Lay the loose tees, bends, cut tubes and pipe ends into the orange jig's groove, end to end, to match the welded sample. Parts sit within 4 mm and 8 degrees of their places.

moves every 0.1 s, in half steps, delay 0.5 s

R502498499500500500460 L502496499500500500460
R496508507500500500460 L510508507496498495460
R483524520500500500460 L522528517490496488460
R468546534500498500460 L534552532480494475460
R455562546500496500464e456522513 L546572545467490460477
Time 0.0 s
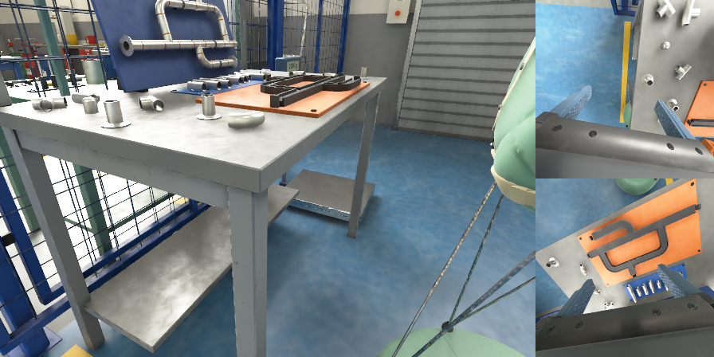C526 R540456488500600500439500421110e661422518 L416480364500600500561500579110e454442244

R449570552500496500500e451522512 L555580553462488449500
R445572554501494502500e447524511 L559582554461486445500e463524632
R446568551501494502500e445526512 L550582544463488446500e470538619
R448562551501494502500e443526510 L543586533468488449500e474554610
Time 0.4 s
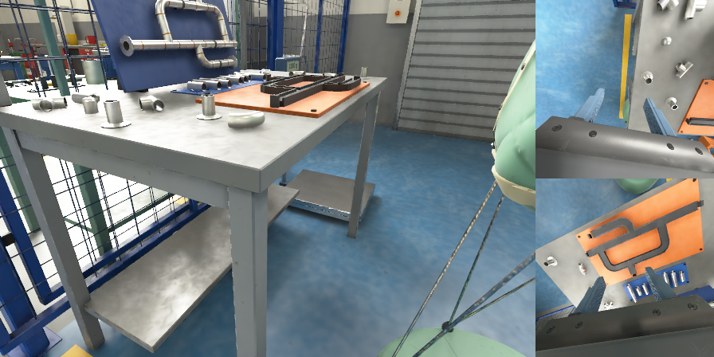C526 R537459491500600500439500421069e660423518 L419484366506600495560500580058e453442247

R446562551501494502500e438528510 L529582521476490459500
R443566554501494502500e436530508 L515570510483492470500
R441566557502494501500e429530506 L507542504491496484500
R441564557502494501500e426532505 L504518501
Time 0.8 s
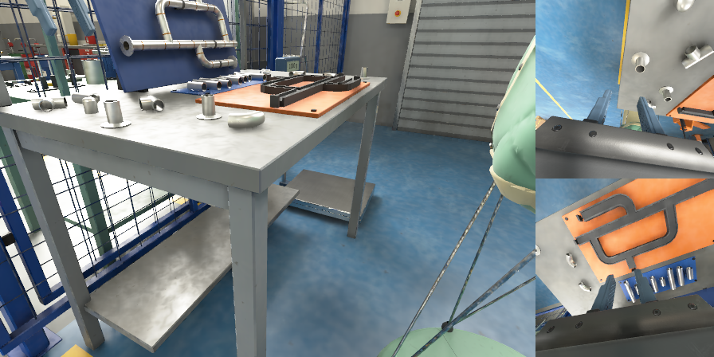C526 R525475502501600499442500419034e651427520 L429502378544586473552500585045e445445269

R441560555501494502500e424534503 L501498498500500500500
R441560557501494502500e417536501
R440562557501494502500e418538499
R440564559502494501500e413540496 L502498499
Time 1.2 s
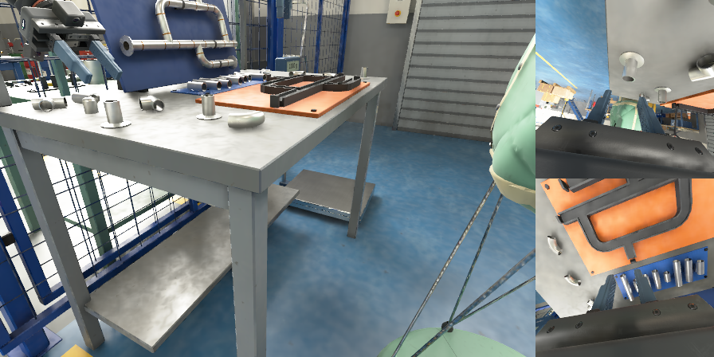C526 R513489513500600499445500416034e642432522 L434518382567565464547500588045e441455284

R443566554502494501500
R448570549502494501500
R459568539501496502500
R476560524
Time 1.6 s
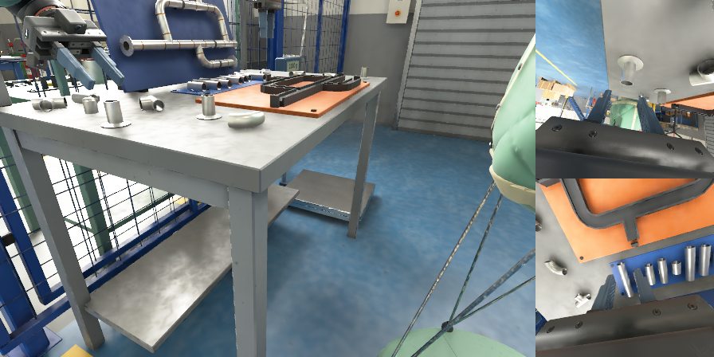C526 R500502525500600499449500414034e629438522 L434519382568564464547500588045e441456285

R491538511
R499514502
hold
hold
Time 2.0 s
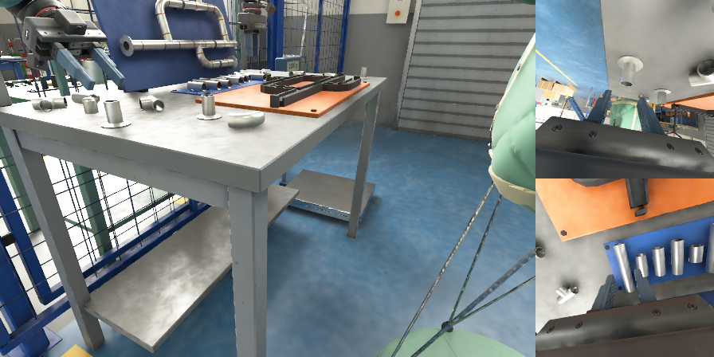C526 R488518536500600500453500412034e615445521 L434519382568564464547500588045e441456285

hold
hold
hold
R504494499 L504494499
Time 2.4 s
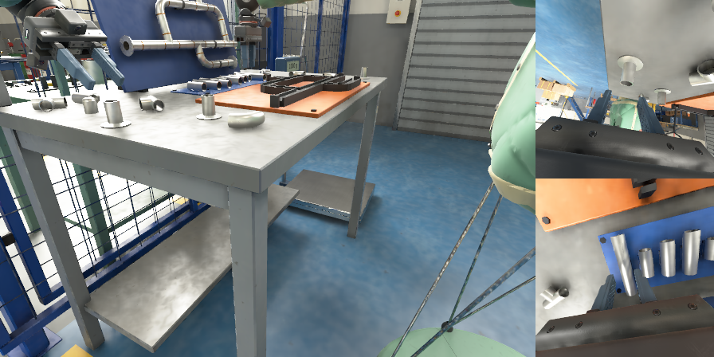C526 R485525538500600500453500412034e611451521 L434519382568564464547500588045e441456285

hold
R504494499
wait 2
R503512497
R505526494e480516497
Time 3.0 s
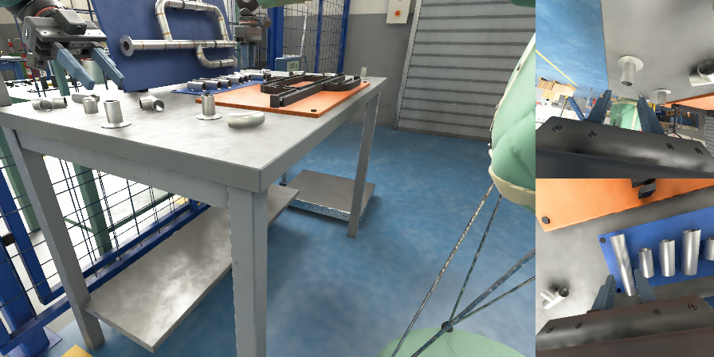C526 R485525538500600500453500412034e611451521 L434519382568564464547500588045e441456285

R505534494
R501532498
R502528499
R502516499
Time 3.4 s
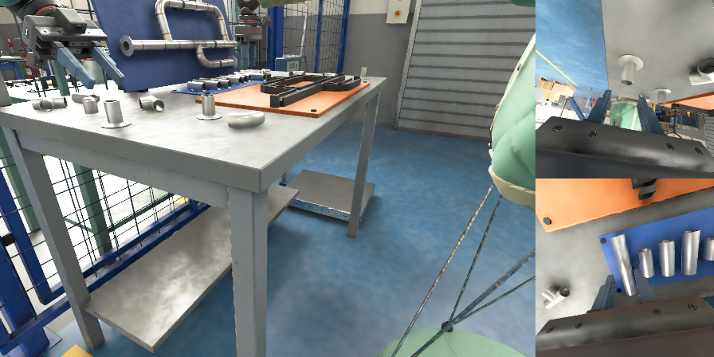C526 R486525538500600500453500412034e611451521 L434519382568564464547500588045e441456285

hold
R502498499
R502496499500500500466
hold
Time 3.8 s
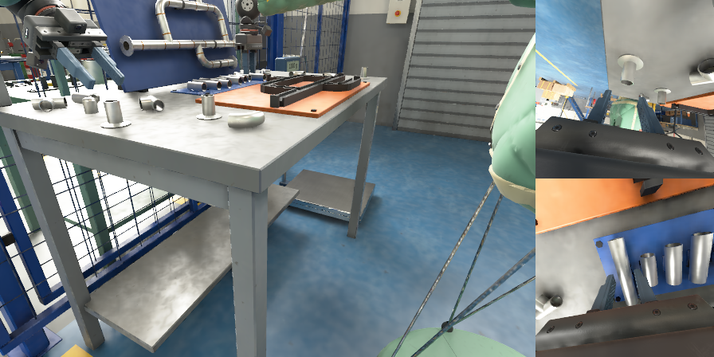C526 R486532537500600500453500412034e611452522 L434519382568564464547500588045e441456285

hold
R502498499
hold
hold
R502474499
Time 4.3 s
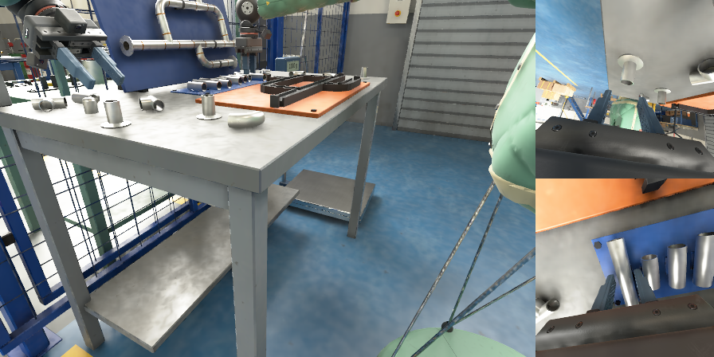C526 R486534537500600500453500412028e611454522 L434519382568564464547500588045e441456285

R503446497500502500500
R510418483500520500500
R517410466500540500500e502460493
R525422443500556500500e513458494
R531444422500566500500e515464496
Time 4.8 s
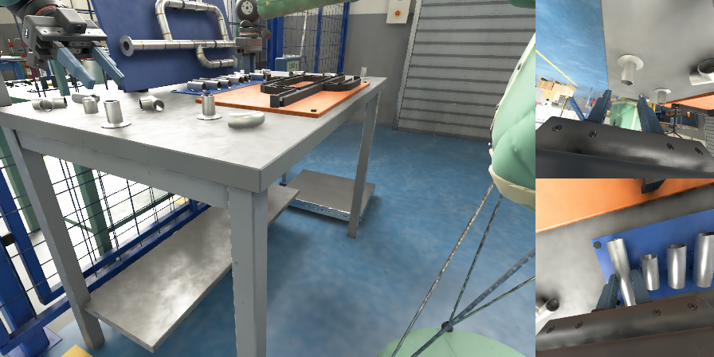C526 R486534537500600500453500412024e611454522 L434519382568564464547500588045e441456285

R537468412500570500500e520476498
R539482412498572499500e518482499
R540492407498572499500e514484498
R541496405498574501500e512482497
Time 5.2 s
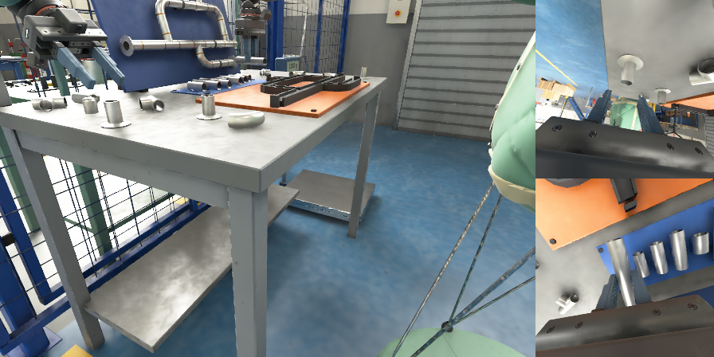C526 R488518533500600500437500423024e614447521 L434519382568564464547500588045e441456285

R543500404500574500500e510484497
R541502405498574501500e505484496
R539512405498572499500e497488497
R537520414498566499500e493492496
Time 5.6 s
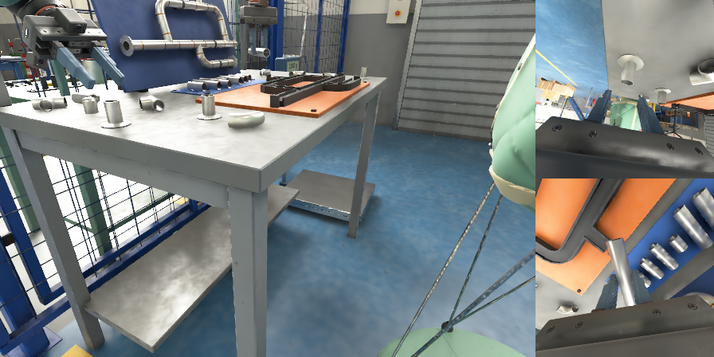C526 R496512515500600500407500464024e621439521 L434519382568564464547500588045e441456285

R529532433500548500500
R518536455500530500500
R511524480498514501500
R506508492
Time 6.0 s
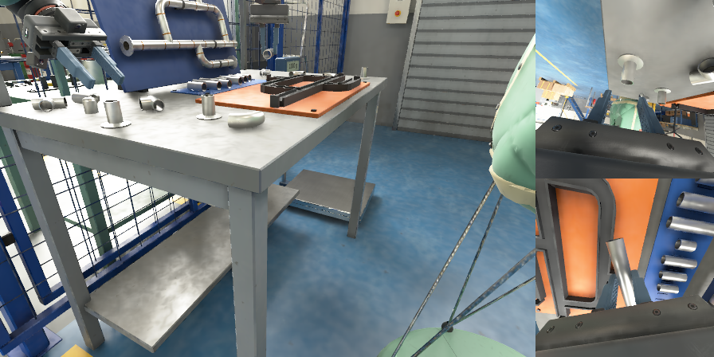C526 R505512495499600500401499517024e627433521 L434519382568564464547500588045e441456285

R502498499500500500500
R502496499
R502498499
R502510499
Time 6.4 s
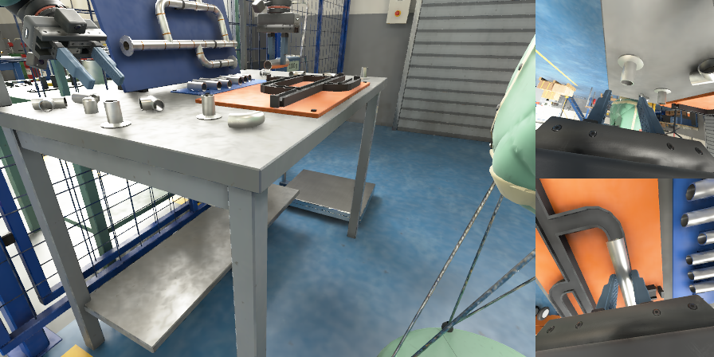C526 R510519483500600500411500546024e627432520 L434519382568564464547500588045e441456285

R500524500
R500532500
R502530499
R504524499
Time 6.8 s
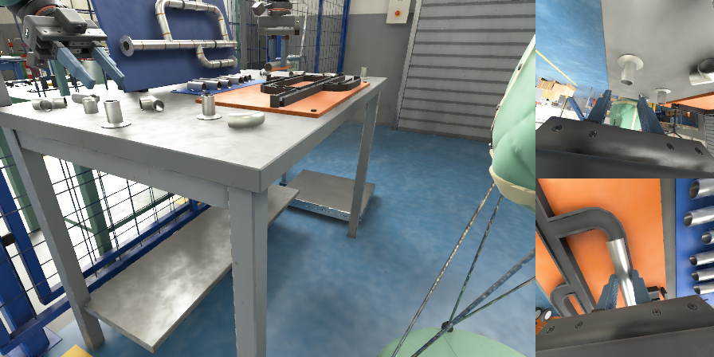C526 R510520482500600500412500547024e627432520 L434519382568564464547500588045e441456285

R504516499
R502508499
hold
hold
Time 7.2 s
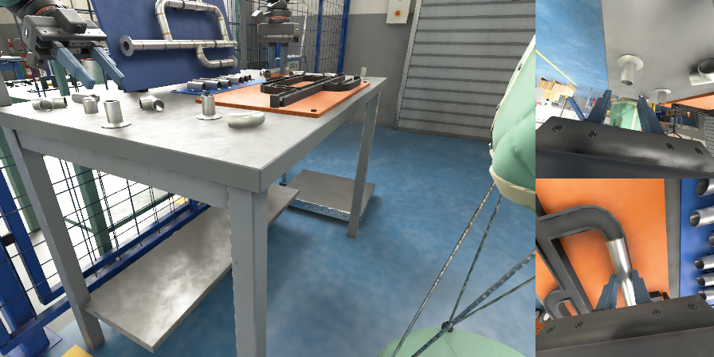C526 R510526482500600500412500547024e626435521 L434519382568564464547500588045e441456285

hold
R502498499500500500510
hold
hold
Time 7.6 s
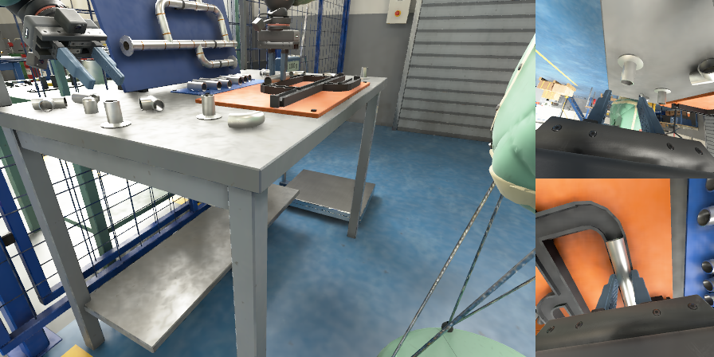C526 R510529482500600500412500547024e625437521 L434519382568564464547500588045e441456285

hold
R502484499e489494497 L502506499
R502460499e494484495 L501524498
R506432500500508500500e504474493 L501542498
R515408502500522500500 L503550497
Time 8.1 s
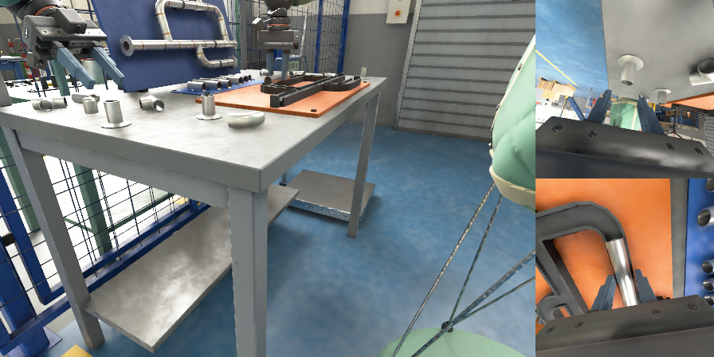C526 R510529482500600500412500547034e625437521 L434519382568564464547500588045e441456285

R533398505500540500512 L504544499
R557404509500554500500 L502528499
R583426513500562500500e576474497 L502514501500500500460
R601448518500566500500e595484497 L502504501500500500460
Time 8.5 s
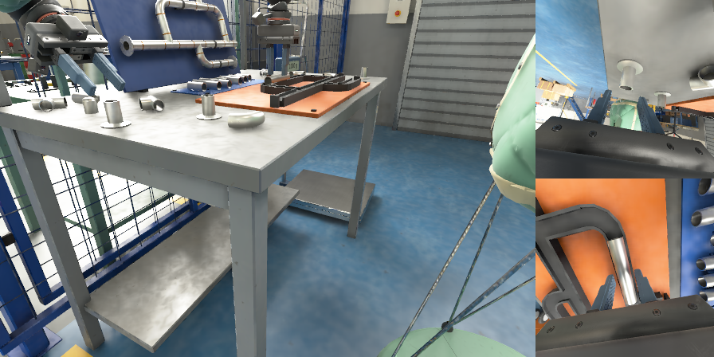C526 R510522482500600500413500549034e627433520 L434524382568564464547500588045e440458285

R610470520500566500500e599502498 L502498501501500502460
R612488521499566498500e602518499 L502498499501500502475
R612496519499564498500e601524498
R612500519499564498500
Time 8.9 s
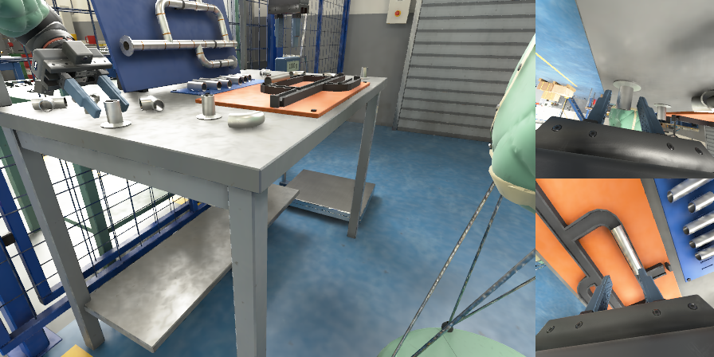C526 R518505484500600500431500572046e636427520 L434531382568564464547500588045e440462286

R614498519500566500500e612560497
R612498519500564500500e605578495
R614500519499566498500e607576488 L502482499
R616502520499566498500e606572477 L502456499
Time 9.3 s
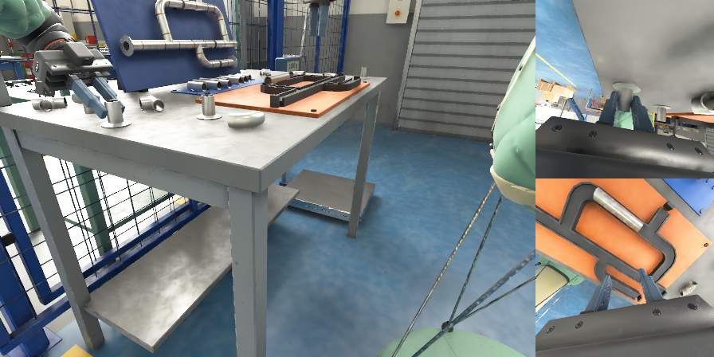C526 R544499489500600500478500597046e666427519 L434532382568564464547500588024e440462286

R611502518499562498500 L506428507503500503500
R614506519499562498500 L516412520507500508500e504458513
R599514517499550498500 L529412544509500516500e506450521
R572524512499530498500 L542428565513500523500
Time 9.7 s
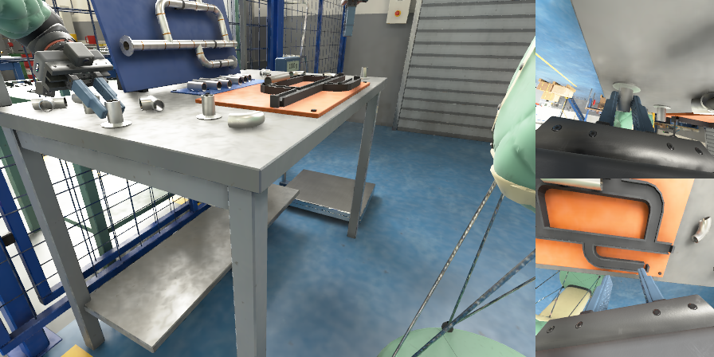C526 R568500494499600500526500596046e693442517 L434531382568564464547500588024e440462286

R542522507501512498500 L550454579516500527500
R517510501501504498500 L555474588517500530500e505468553
L557488588517500530500e506470557
L563492594519500530500e506474565
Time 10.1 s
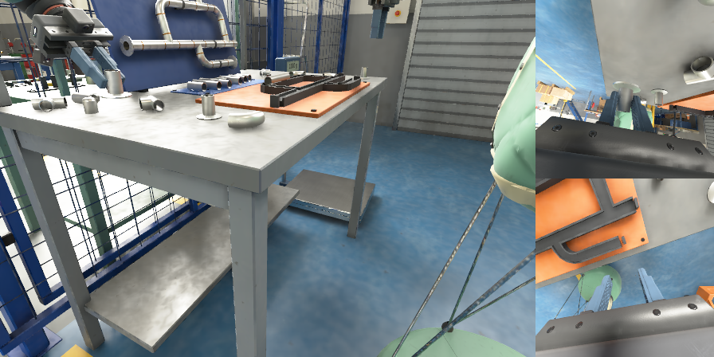C526 R590501499499600499564501577046e715461510 L437515387563570467547500588024e441453286

L562496590519500530500e507478569
L562496590517500530500e511474572
L562496592517500530500e514472577
L563498594519500530500e517472580
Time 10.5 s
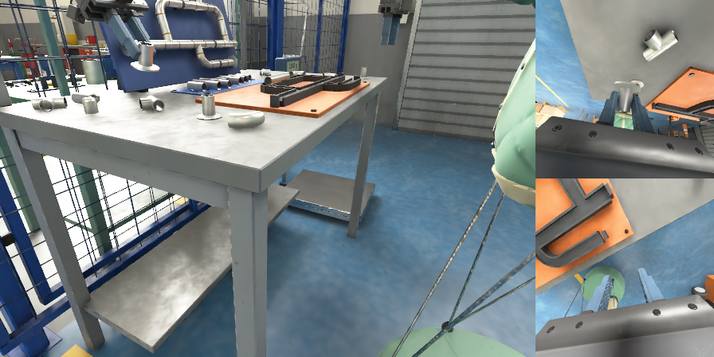C526 R595505500500600500568500573046e720466508 L446509403548583474547501588024e442447292

L560498593519500530500e520472584
L560498591519500530500e523474587
L560498593519500530500e529472592
L560498593519500530500e534472596
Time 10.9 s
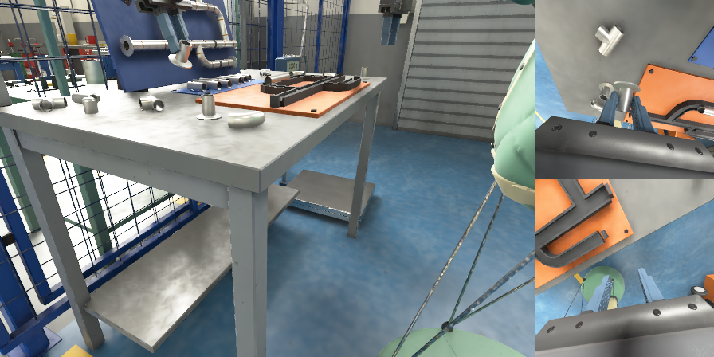C526 R595505500500600500568500573046e720466508 L459508423528595484547501588024e443440304

L560496591517500530500e541468598
L562498592518500532500
L560498591518500532500
L560496593520500532500e558476606
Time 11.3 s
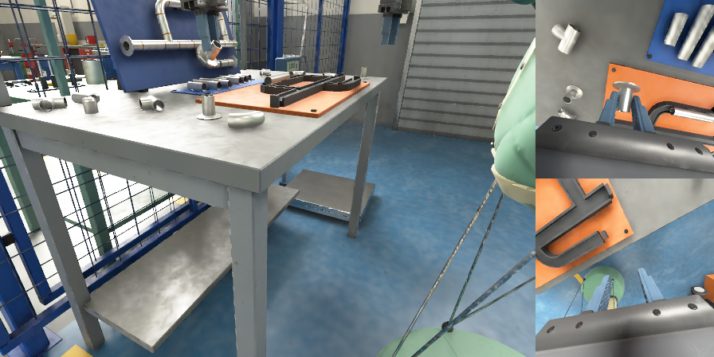C526 R595505500500600500568500573046e720466508 L471508444507600496547500588024e447433320

L558496591519500530500e564478606
L562496592519500530500e572482610
L563498594519500530500e579486613
L560502593518500532500
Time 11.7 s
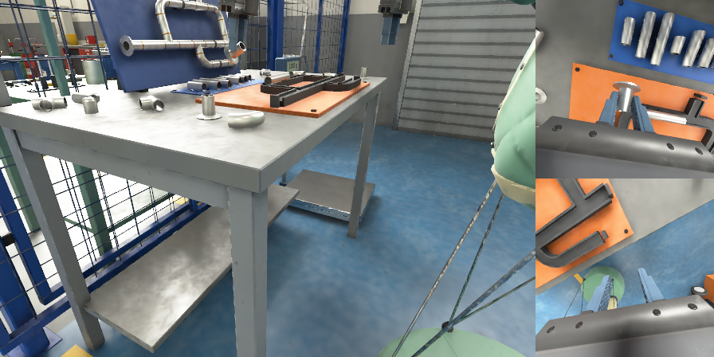C526 R595505500500600500568500573046e720466508 L484508464484598508547501588024e455425339

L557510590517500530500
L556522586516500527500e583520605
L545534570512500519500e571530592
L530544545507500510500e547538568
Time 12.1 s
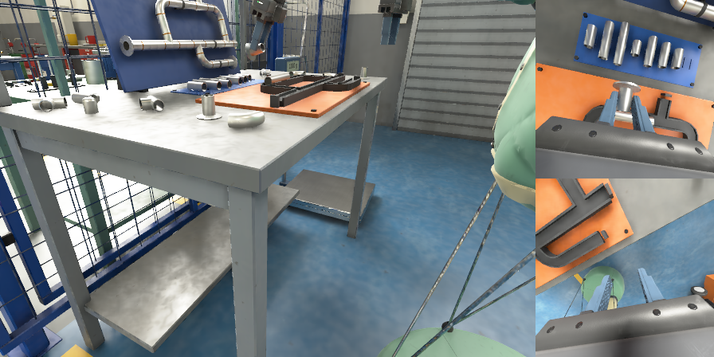C526 R595505500500600500568500573046e720466508 L497508487461590521547500588024e471418365

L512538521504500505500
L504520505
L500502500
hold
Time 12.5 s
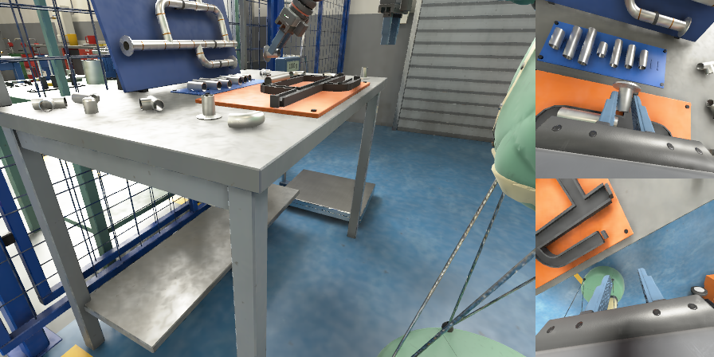C526 R595505500500600500568500573046e719465509 L508512504446579528547501588024e484418381

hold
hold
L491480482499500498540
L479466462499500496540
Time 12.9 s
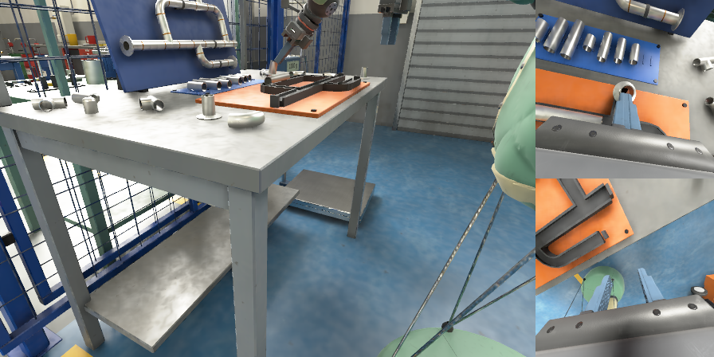C526 R595505500500600500568500573046e719465509 L510518509443577530547500588000e490422389

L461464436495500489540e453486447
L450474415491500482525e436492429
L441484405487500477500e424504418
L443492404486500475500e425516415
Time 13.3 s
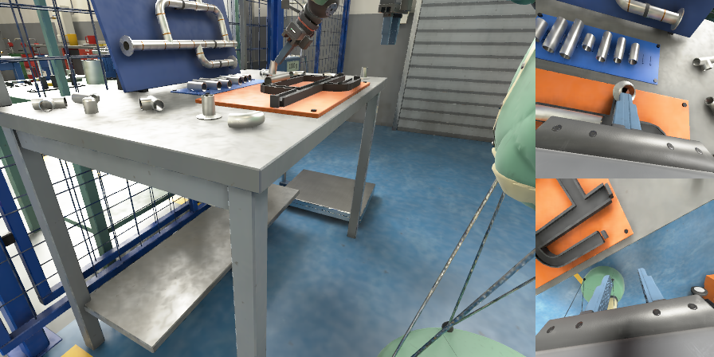C526 R595505500500600500568500573046e719465509 L511518509443577530547501588000e490422390

L440496403486500475500e427522413
L443498404484500475500e434524415
L442498402484500475500e437526414
L442500400484498475500e441532411
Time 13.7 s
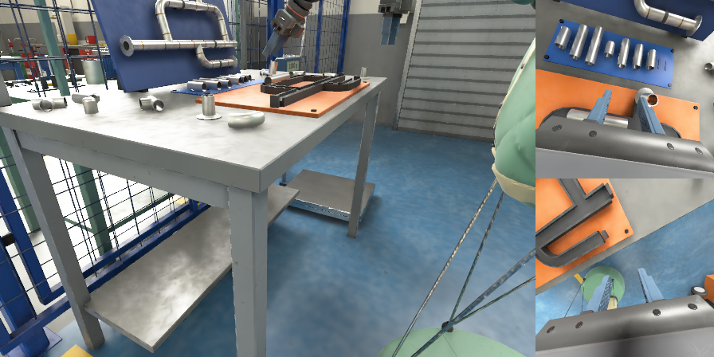C526 R595505500500600500568500573046e719465509 L502512495451583527547500588046e480417377

L440498403484498475500e445536412
L441498405484500473500e452536414
L440498403486500473500e455536411
L443498404486500475500e461538416
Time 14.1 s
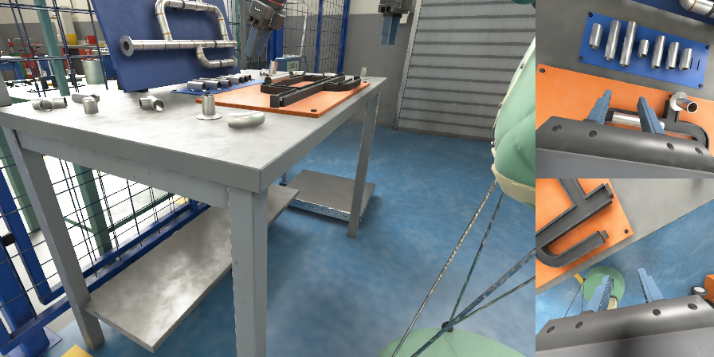C526 R595505500500600500568500573046e720465508 L489512472469593517547500588046e462420350

L442498402484500475500e466538418
L442498402484500475500e473534422
L442498402484500475500e477532421
L443498404484500475500e479538429
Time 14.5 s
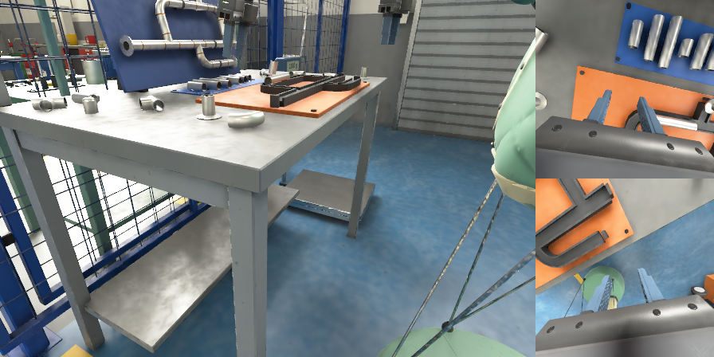C526 R595505500500600500568500573046e720466508 L477512452487599508547499588046e452426329

L440498403484500475500e482538432
L440498403484500475500e487532435
L443498404486500475500e491530440
L443498404484500475500e492532444
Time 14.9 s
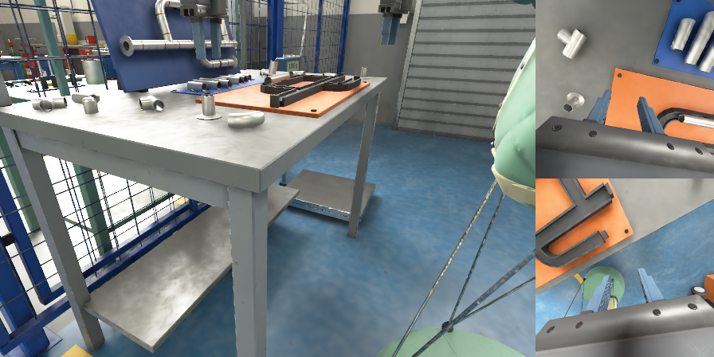C526 R595505500500600500568500573046e720466508 L467512434503600499547500588046e447430314

L440498403485500477500e495530445
L444498408488500481500e498524449
L452498420492500488500e499520454
L465496437496500493500e501512466
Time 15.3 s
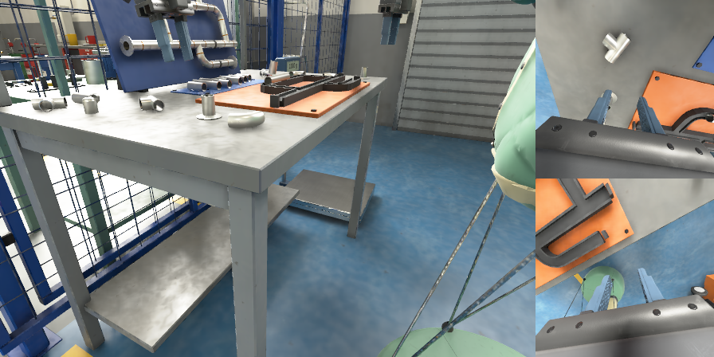C526 R595505500500600500568500573046e720466508 L455512414521597489547500588046e444437296

L481496464e499508490
L494498487498500501500
hold
hold
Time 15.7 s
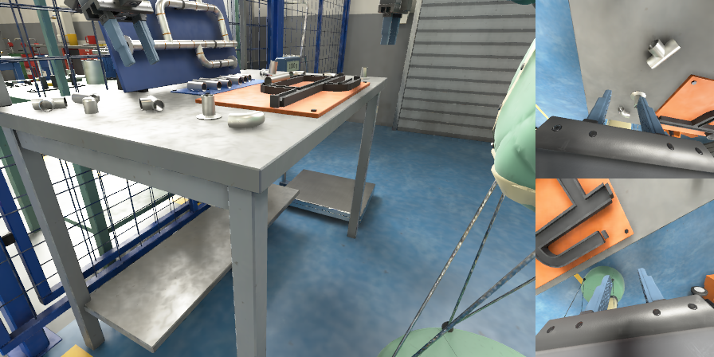C526 R595505500500600500568500573046e720466508 L443512392537591481547499588046e444443279

hold
hold
L498496494
hold
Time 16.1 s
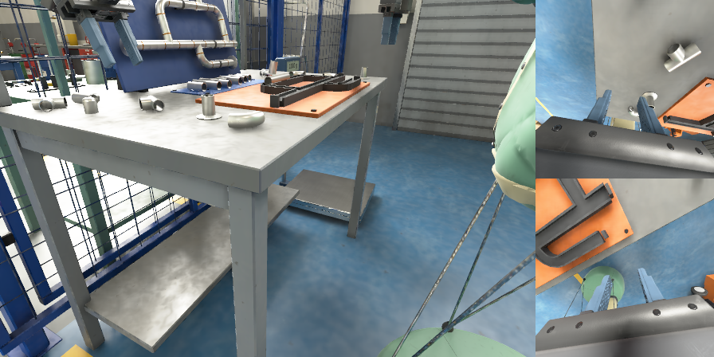C526 R595505500500600500568500573046e720466508 L440512388537591480547500588046e444443276

hold
hold
L514498519
L527496544
